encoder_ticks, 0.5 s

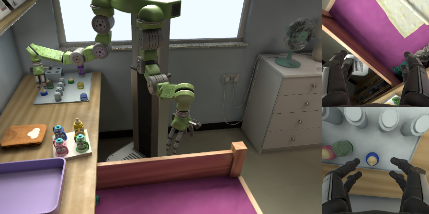R joints 54 8 49 44 136 126 19, 369 -590 88, 0 1 -100, 46 89 1, 70, tips 18 -43 147, 18 43 147, -18 43 147, -18 -43 146. L joints 65 -16 79 53 113 156 -125, 253 568 194, 0 0 -100, 99 13 0, 126, tips 18 74 147, 18 -74 147, -18 -74 147, -18 74 147. Torso joints 725. Base. Camera 1008 1120 977, -62 -56 -54, -68 73 3
2662,2135,2601,2549,3599,3477,2268,70,18,-43,147,18,43,147,-18,43,147,-18,-43,146,2789,1861,2949,2653,3332,3825,628,126,18,74,147,18,-74,147,-18,-74,147,-18,74,147,725,0,0,2048

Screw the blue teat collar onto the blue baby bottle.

2671,2159,2566,2539,3619,3435,2266,69,18,-42,147,18,43,147,-18,43,147,-18,-43,147,2789,1860,2949,2654,3332,3825,628,126,18,74,147,18,-74,147,-18,-74,147,-18,74,147,725,0,0,2048
